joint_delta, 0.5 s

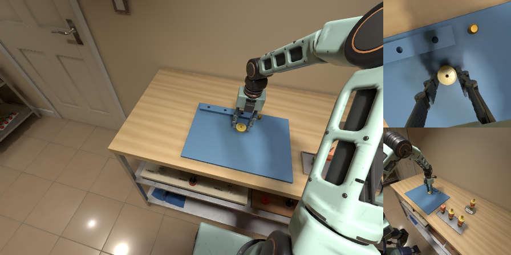R joints 12 44 31 97 -30 47 31, 544 92 43, 0 0 -100, 3 -100 0, 45. Torso joints 388. Base. Camera -7 157 659, 60 18 -78, 28 -96 0

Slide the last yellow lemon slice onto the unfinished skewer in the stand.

R619416525553543523389499 B500500500
